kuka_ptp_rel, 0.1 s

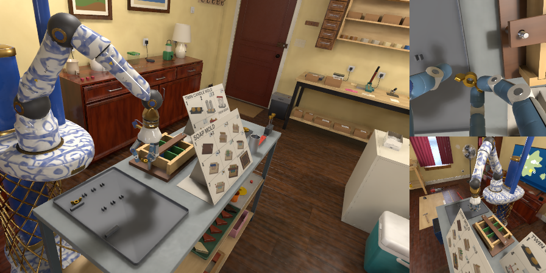R joints -9 28 25 109 -16 47 -10, 432 212 971, -2 -1 -100, 60 80 -2, 23, tips 0 -43 147, 7 4 147, -7 3 146. Torso joints 583. Base. Camera 998 -430 1549, -40 79 -47, 85 51 13

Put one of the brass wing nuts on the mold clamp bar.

PTP_REL {A1 -1.45, A2 0.05, A3 2.24, A4 -0.64, A5 -0.88, A6 1.21, A7 -3.57}
GRIP(30.2)
